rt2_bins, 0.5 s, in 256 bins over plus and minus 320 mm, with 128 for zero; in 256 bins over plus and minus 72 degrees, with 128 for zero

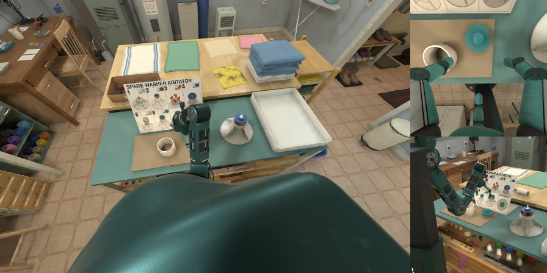R 444 -141 176, 13 -6 -99, -78 -62 -6, 106, tips 0 -61 152, 53 31 153, -53 31 152. Camera 87 -34 767, 43 -26 -86, -51 -86 0

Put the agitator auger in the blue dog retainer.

0 148 166 113 132 139 154 72 128 128 128 128 128 128 128 128 128
